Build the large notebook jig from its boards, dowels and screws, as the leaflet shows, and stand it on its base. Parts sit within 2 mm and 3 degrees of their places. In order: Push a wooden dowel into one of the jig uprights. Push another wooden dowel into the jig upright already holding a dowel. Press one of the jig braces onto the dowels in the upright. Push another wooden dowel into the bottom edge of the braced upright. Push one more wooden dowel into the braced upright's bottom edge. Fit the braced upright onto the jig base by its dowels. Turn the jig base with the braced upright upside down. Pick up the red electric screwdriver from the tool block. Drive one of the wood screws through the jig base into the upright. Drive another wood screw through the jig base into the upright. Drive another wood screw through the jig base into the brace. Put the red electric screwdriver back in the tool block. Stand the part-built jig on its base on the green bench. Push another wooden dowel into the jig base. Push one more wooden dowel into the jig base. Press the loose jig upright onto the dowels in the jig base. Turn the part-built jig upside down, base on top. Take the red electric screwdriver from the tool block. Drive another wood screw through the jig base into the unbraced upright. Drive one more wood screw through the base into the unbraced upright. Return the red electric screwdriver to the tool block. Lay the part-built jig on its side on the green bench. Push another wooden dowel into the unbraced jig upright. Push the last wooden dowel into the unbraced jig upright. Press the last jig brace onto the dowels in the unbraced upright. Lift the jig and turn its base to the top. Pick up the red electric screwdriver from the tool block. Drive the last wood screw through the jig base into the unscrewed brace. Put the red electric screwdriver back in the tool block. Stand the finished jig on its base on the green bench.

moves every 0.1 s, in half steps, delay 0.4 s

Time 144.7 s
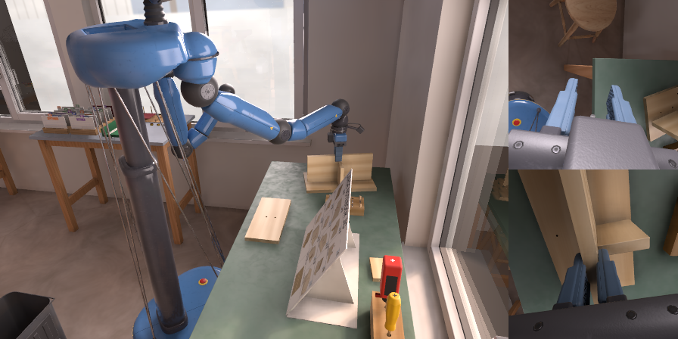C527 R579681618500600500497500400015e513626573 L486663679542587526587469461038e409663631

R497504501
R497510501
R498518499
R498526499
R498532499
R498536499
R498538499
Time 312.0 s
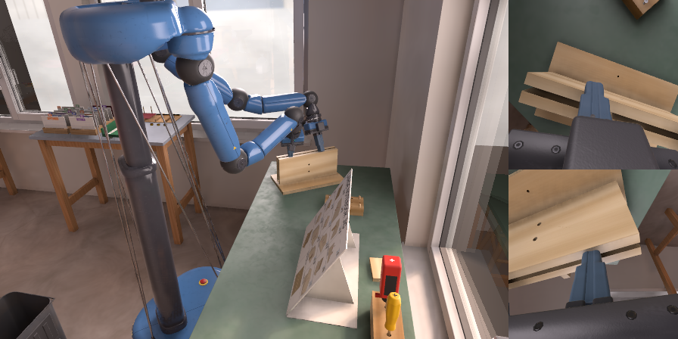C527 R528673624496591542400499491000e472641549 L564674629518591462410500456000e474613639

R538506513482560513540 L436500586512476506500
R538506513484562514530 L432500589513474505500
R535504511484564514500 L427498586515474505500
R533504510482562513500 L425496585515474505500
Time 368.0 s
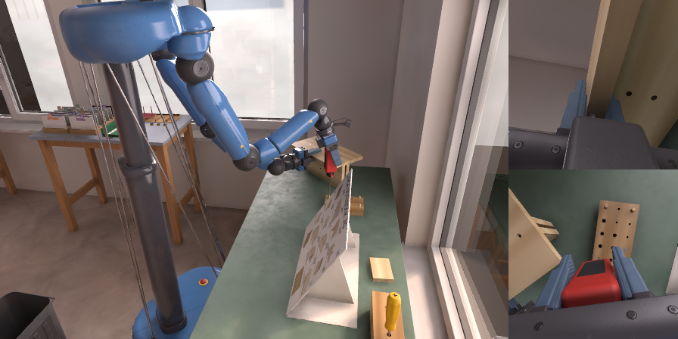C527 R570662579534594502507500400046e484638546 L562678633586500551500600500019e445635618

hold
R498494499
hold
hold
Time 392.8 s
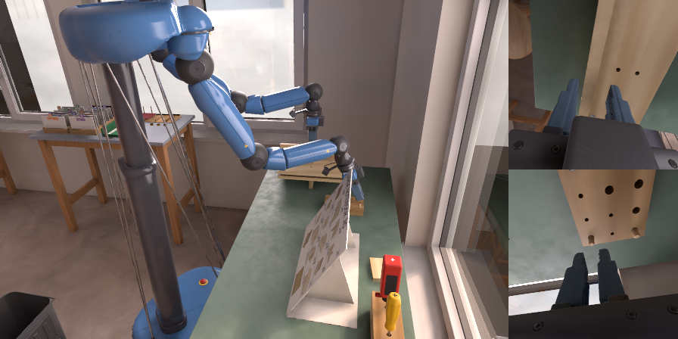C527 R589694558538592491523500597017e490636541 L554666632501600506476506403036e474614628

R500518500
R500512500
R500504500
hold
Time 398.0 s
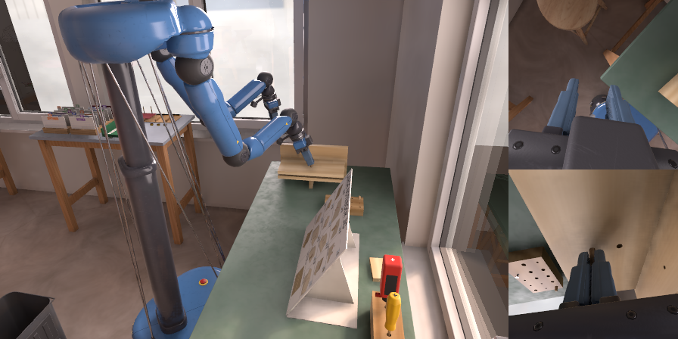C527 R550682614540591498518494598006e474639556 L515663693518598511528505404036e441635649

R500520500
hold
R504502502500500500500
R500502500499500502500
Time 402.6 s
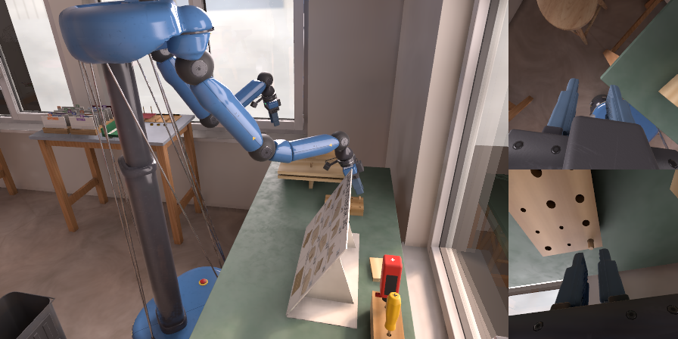C527 R593697572538592491523500597017e497631548 L515664693518598511528505404036e441635649

R500504500
hold
R500500500
R500500500500500500483
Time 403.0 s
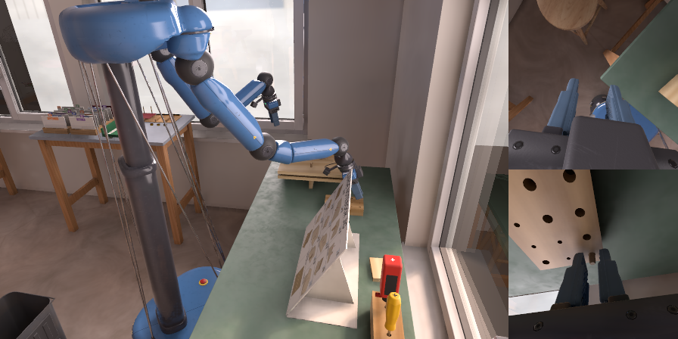C527 R593702572538592491523500597017e498630549 L515664693518598511528505404036e441635649

hold
hold
hold
hold
hold
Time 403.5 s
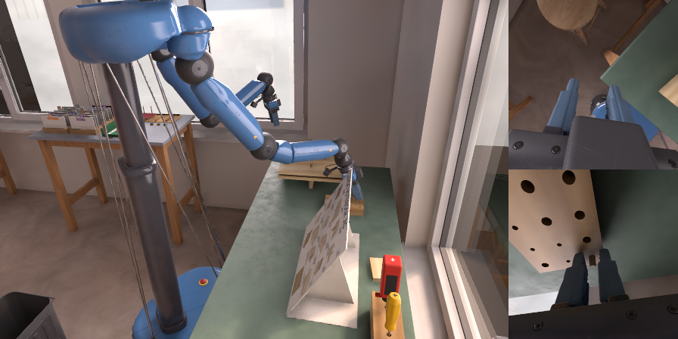C527 R593702572538592491523500597017e498630549 L515664693518598511528505404036e441635649

hold
hold
R498492499
R497484501
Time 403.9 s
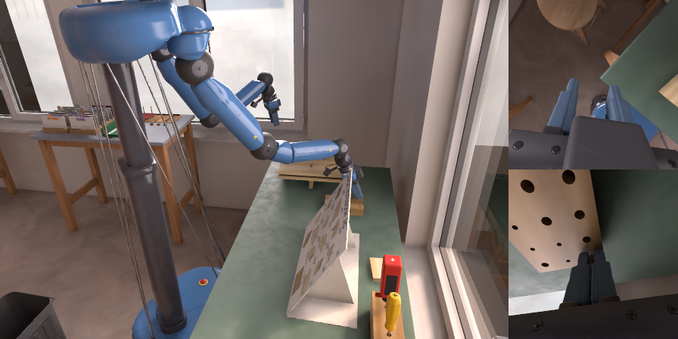C527 R593702572538592491523500597006e498630549 L515664693518598511528505404036e441635649

R496472503
R494460508
R483446520
R471434535
R459426549500498500500
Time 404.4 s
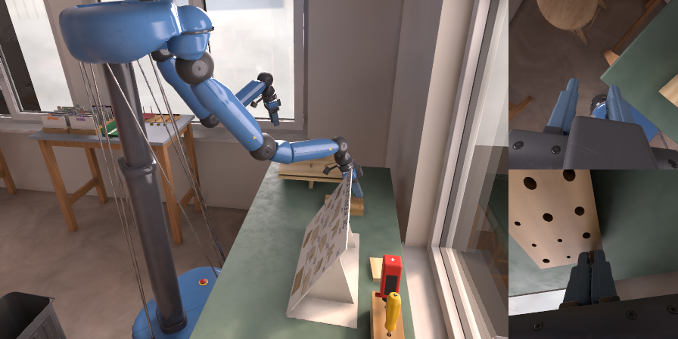C527 R593699573538592491523500597006e497631549 L515664693518598511528505404036e441635649

R449424561503498499500
R443426568
R439434570502498501500
R437452576502498501500
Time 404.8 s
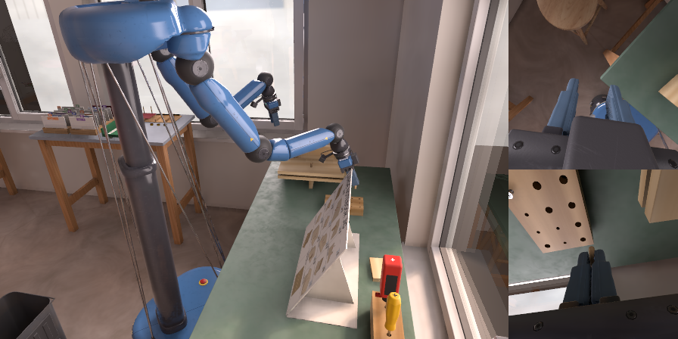C527 R587685580538592492523499597006e492633550 L515664693518598511528505404036e441635649

R434470581503498499500
R429486587503498499500
R428498589503498499500
R434506581502498501500
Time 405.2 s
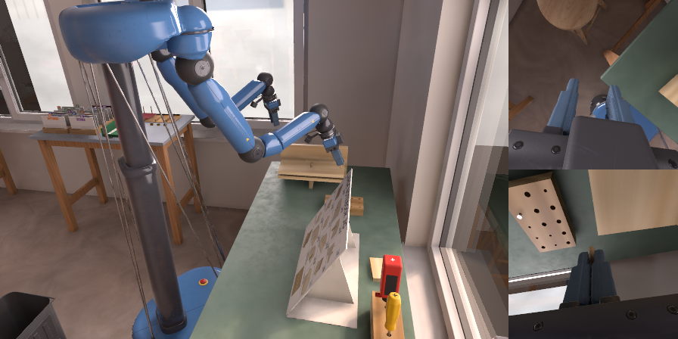C527 R573670595539592494522497598006e486635555 L515664693518598511528505404036e441635649

R443514568502498501500
R460522547503498499500
R479528528
R492526512502498501500
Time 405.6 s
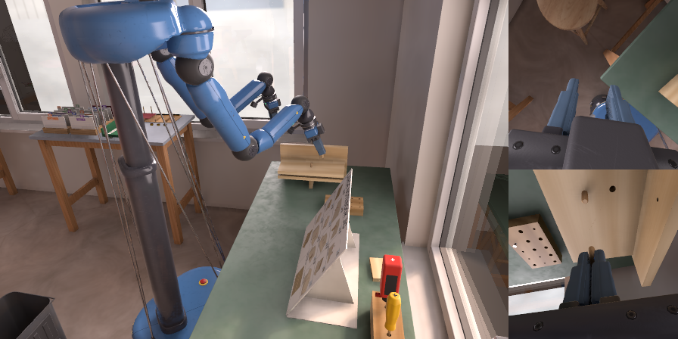C527 R558669614540592496520496598006e481635561 L515664693518598511528505404036e441635649

R498518504
R500510500
hold
hold
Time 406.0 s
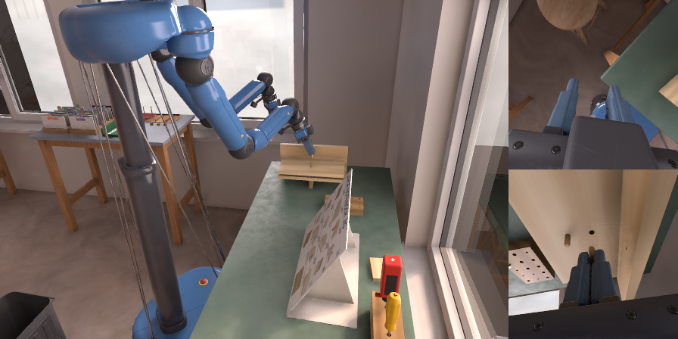C527 R552675622540592497519495598006e478635563 L515664693518598511528505404036e441635649

hold
R500500500
R500504500
R500508500
R498510499
R498510499500502500500
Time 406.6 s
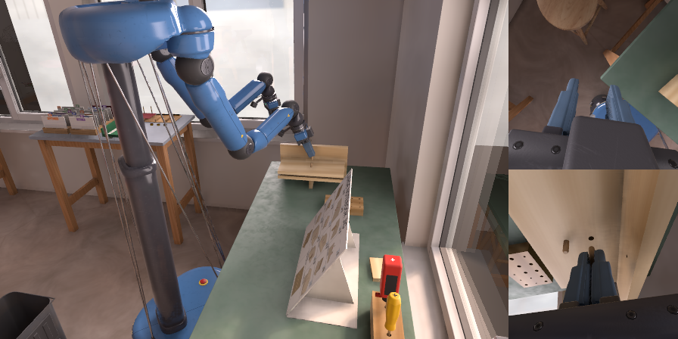C527 R552676622540592498519495598006e478635563 L515664693518598511528505404036e441635649

R499510502
R501510503
R500510500
R500510500
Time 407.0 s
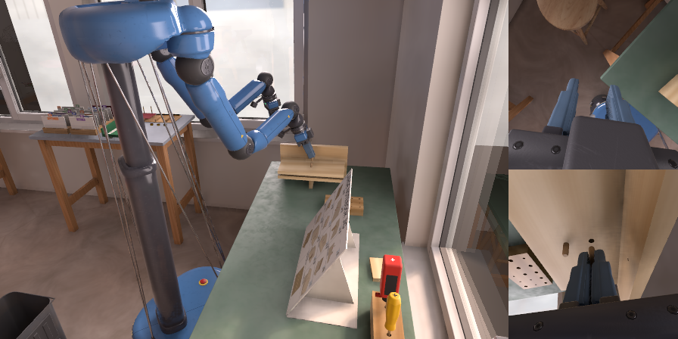C527 R552678622540592497519495598006e478635562 L515664693518598511528505404036e441635649

R500510500
R500510500
R498512499
R497514501
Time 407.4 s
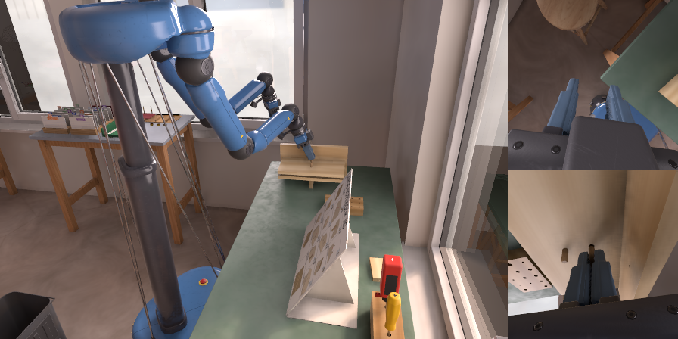C527 R552680622540592497519495598006e478635562 L515664693518598511528505404036e441635649

R497518501
R497520501
R497520501
R497520501
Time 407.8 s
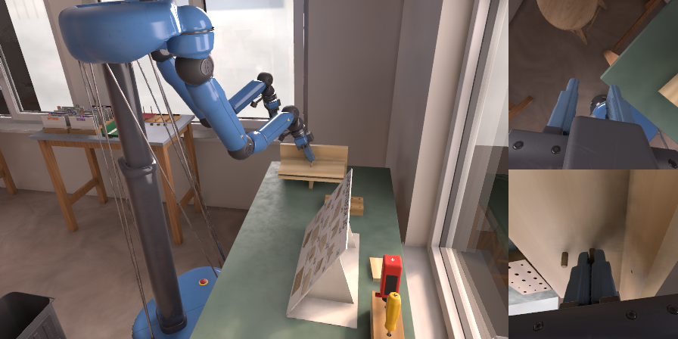C527 R552682622540591497520494598006e478635562 L515663693518598511528505404036e441635649

hold
hold
R498514499
R498508499
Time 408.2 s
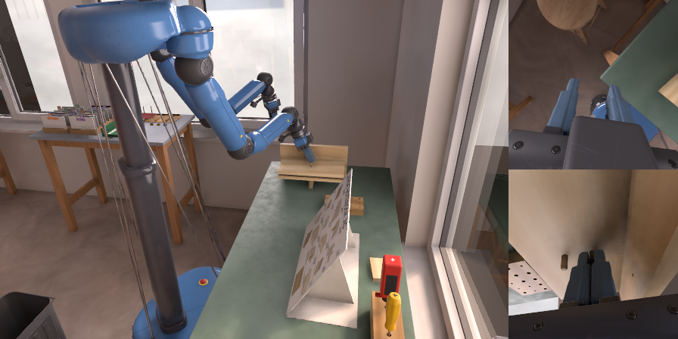C527 R552683622541591497520494598006e478635562 L515663693518598511528505404036e441635649

R498504499
R498502499501498503511
hold
R498502499499500502500
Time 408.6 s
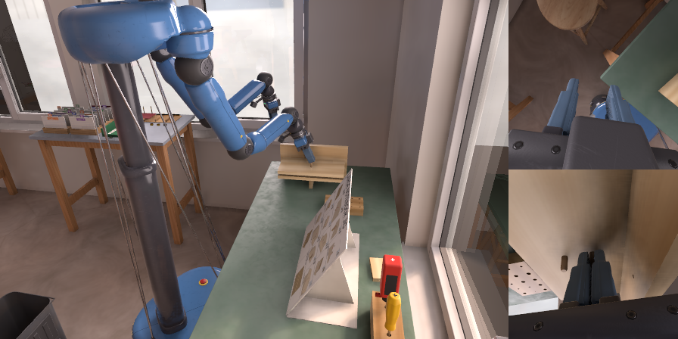C527 R552683622541591497520494598006e478635562 L515664693518598511528505404036e441635649

hold
hold
hold
R500498500
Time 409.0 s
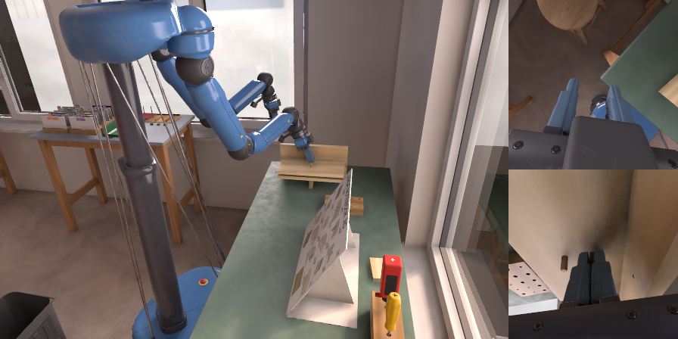C527 R552683622540592497519495598016e478636562 L515664693518598511528505404036e441635649

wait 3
R500492500
R500484500
R498472499
R499460497
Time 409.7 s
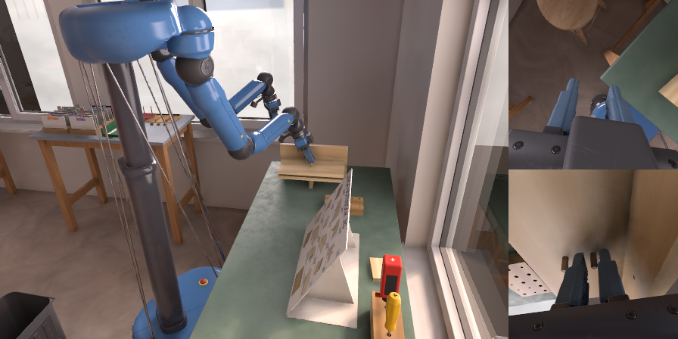C527 R552683622540592497519495598017e478635562 L515664693518598511528505404036e441635649

R499446497
R499438497
R499436497
R499440497
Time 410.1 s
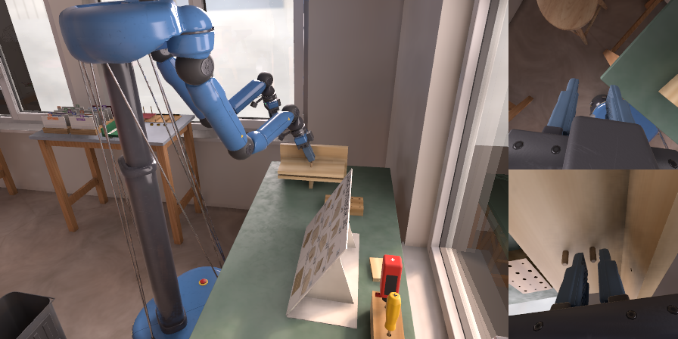C527 R552679622540592497519495598017e478635563 L515664693518598511528505404036e441635649

R500452500
R500468500
R500484500
hold
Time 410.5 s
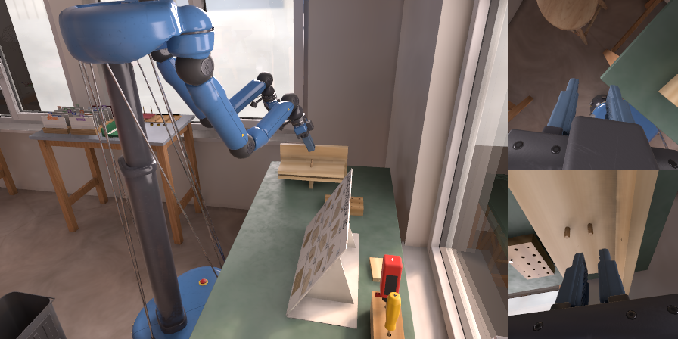C527 R552665621540592497519494598017e480634564 L515664693518598511528505404036e441635649

hold
hold
hold
B503502503
